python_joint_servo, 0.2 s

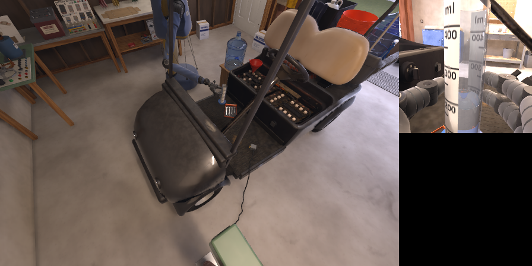R joints -13 46 0 85 37 -17 137, 700 -906 598, 76 -65 -1, -65 -76 0, 50, tips 0 -39 176, 15 33 178, -15 34 178. Torso joints 516. Base. Camera 685 -2346 1822, -10 58 -81, 99 16 0
arm.servo_j([-0.226, 0.804, -0.003, 1.488, 0.641, -0.290, 2.391])
arm.gripper.move(0.050)
arm.move_thumb(0.000, -0.039, 0.176)
arm.move_index(0.015, 0.033, 0.178)
arm.move_middle(-0.015, 0.034, 0.178)
torso.move(0.516)
base.move(0.000, 0.000, 0.000)

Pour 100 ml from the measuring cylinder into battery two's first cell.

arm.servo_j([-0.242, 0.835, 0.007, 1.582, 0.604, -0.332, 2.380])
arm.gripper.move(0.035)
arm.move_thumb(0.000, -0.012, 0.168)
arm.move_index(0.015, 0.010, 0.171)
arm.move_middle(-0.015, 0.010, 0.171)
torso.move(0.515)
